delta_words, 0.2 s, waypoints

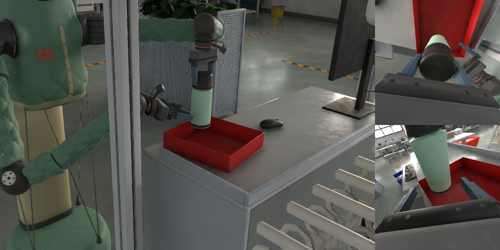R 3 590 1481, 88 26 40, 42 0 -91, 110. L 71 469 1511, 0 100 0, -71 0 -71, 77. Camera 726, 1 40 92, 100 -3 0

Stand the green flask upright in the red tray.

R right 32 down 11 away 15 L down 44 tipaway 0 close 10
